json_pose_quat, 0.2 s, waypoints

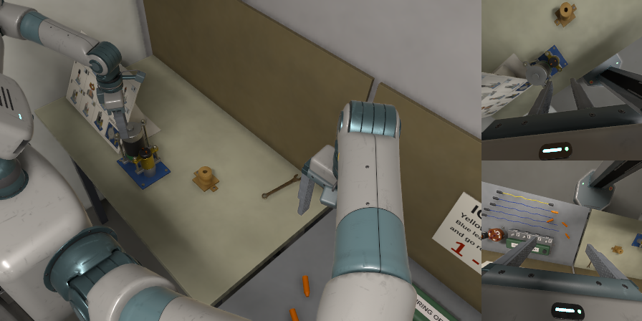R 424 -429 537, 0 0 -100, 0 100 0, 128. L 431 313 269, -1 0 -100, -53 -85 1, 46. Base. Camera 11 -585 1202, 47 45 -76, 69 -72 1
{"right": {"position": [0.424, -0.429, 0.537], "rotation": [0.001, 0.000, -1.000, -0.001], "gripper": 0.128}, "left": {"position": [0.431, 0.313, 0.269], "rotation": [0.002, 0.961, -0.276, -0.004], "gripper": 0.046}, "base": [0.000, 0.000, 0.000]}

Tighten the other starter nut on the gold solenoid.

{"left": {"position": [0.403, 0.309, 0.307], "rotation": [0.001, 0.961, -0.277, -0.007]}}
